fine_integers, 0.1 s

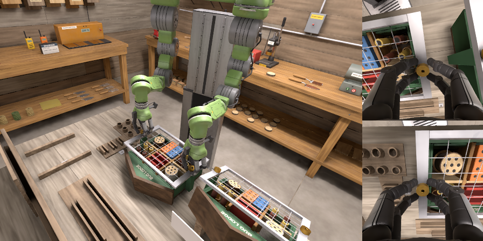R 376 -127 939, -1 0 -100, 25 97 0, 17, tips 18 -17 147, 18 17 147, -18 17 146, -18 -17 147. L 459 189 938, 0 0 -100, 43 90 0, 17, tips 18 16 147, 18 -17 146, -18 -17 146, -18 17 146. Base. Camera 1009 384 1581, -74 -36 -57, -48 88 7
37617,-12650,93906,-3874,-31113,11,1730,1835,-1675,14652,1842,1655,14661,-1842,1691,14642,-1842,-1686,14685,45877,18862,93834,-6867,-30615,40,1710,1845,1626,14664,1842,-1684,14626,-1842,-1709,14615,-1842,1707,14619,0,0,0

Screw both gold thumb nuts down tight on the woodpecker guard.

37586,-12718,93857,3631,-31136,33,1714,1800,-1741,14631,1842,1699,14677,-1842,1727,14608,-1842,-1762,14634,45847,18795,93873,881,-31361,55,1708,1854,1607,14667,1842,-1714,14601,-1842,-1699,14619,-1842,1695,14624,14,9,0
